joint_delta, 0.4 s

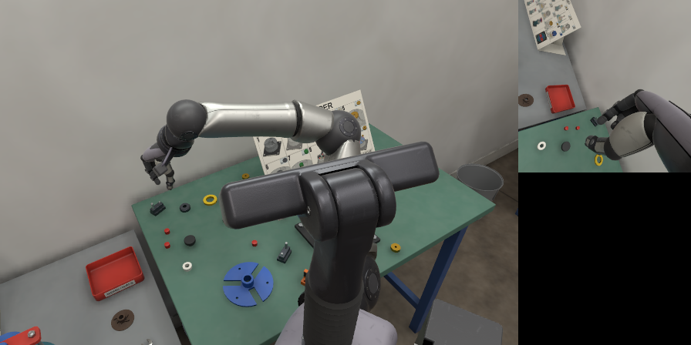R joints 153 48 60 101 -76 -77 48, 484 -151 1207, 0 0 -100, 100 -2 0, 11, tips 12 22 104, 13 56 106, 5 37 62, -9 34 55. Torso joints 752. Base. Camera -16 245 1721, 42 -65 -64, -86 -50 -5

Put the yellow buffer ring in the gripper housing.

R489531445509440518547499t500500501i500500500m500500500r500500500 B500500500
